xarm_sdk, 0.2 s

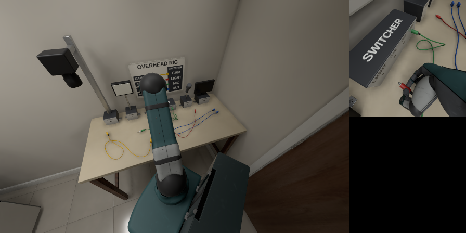R 489 -365 901, 65 20 -73, -51 -60 -62, 1, tips 19 35 106, 19 56 108, 6 46 62. Base. Head -59 47. Camera -19 104 1629, 36 -59 -73, -86 -52 0
arm.set_servo_cartesian([488.6, -364.6, 901.0, -139.9, -16.9, -53.9])
arm.set_gripper_position(5)
arm.move_thumb(19.0, 35.2, 106.1)
arm.move_index(18.6, 55.8, 107.6)
arm.move_middle(6.3, 45.7, 62.0)
base.move(0.0, 0.0, 0.0)
head.move(-58.8, 46.6)

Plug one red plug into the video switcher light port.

arm.set_servo_cartesian([492.2, -368.9, 899.7, -140.9, -15.8, -52.1])
arm.set_gripper_position(0)
arm.move_thumb(19.6, 41.8, 103.6)
arm.move_index(20.0, 47.9, 102.5)
arm.move_middle(6.3, 45.7, 61.9)
base.move(0.1, 0.0, 0.0)
